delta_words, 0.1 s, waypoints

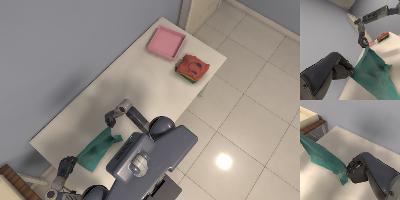R -221 1498 483, 0 88 -48, -84 26 47, 0, tips 15 42 122, 21 56 125, 4 54 125, -12 50 121, -28 53 109. L -420 1471 252, 17 79 60, -22 62 -75, 0, tips 16 -42 126, 22 -51 126, 4 -51 127, -12 -47 121, -28 -49 109. Base. Camera 1747, 2 91 41, 100 -2 0

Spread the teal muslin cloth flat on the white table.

R left 2 up 4 tipaway 0t501506498i500495498m500499500r500500500l500501500 L left 2 up 4 tipaway 1t500483494i498509497m500507497r499499501l500499500 B500501500
